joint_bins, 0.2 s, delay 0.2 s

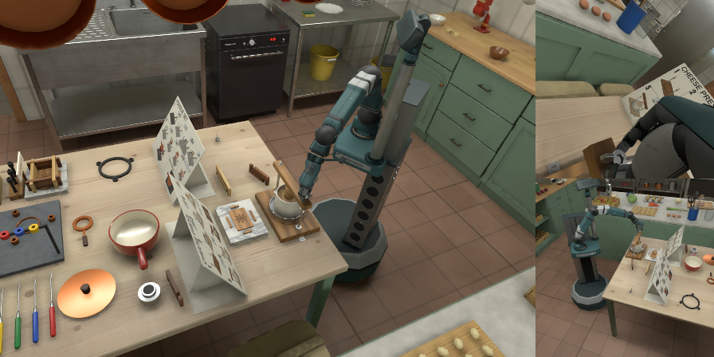R joints -89 30 80 32 0, 53 661 212, 0 0 -100, 1 100 0, 8, tips 16 31 124, 15 62 125, 7 45 62. Torso joints 551. Base. Camera -289 1610 1201, 35 -65 -68, -84 -54 8

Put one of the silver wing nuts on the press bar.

129 126 131 127 128 30 128 123 128 128 133 129 128 128 128 128 128 128 128
